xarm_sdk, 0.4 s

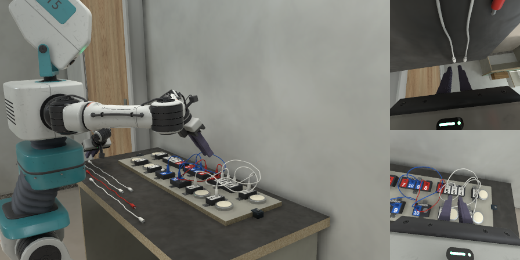R 554 -234 180, 58 -1 -82, 0 -100 2, 18. L 342 508 46, -1 82 -57, -100 -1 0, 19. Base. Camera -234 -1322 554, 55 81 -21, 82 -56 -3
right.set_servo_cartesian([553.8, -234.4, 180.1, 178.9, -35.3, 0.5])
right.set_gripper_position(123)
left.set_servo_cartesian([342.4, 508.4, 46.2, 179.7, 55.0, -89.9])
left.set_gripper_position(125)
base.move(0.0, 0.0, 0.0)

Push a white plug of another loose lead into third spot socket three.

right.set_servo_cartesian([554.2, -234.5, 179.9, 178.9, -35.3, 0.5])
left.set_servo_cartesian([341.2, 508.4, 20.4, 179.9, 54.6, -90.3])
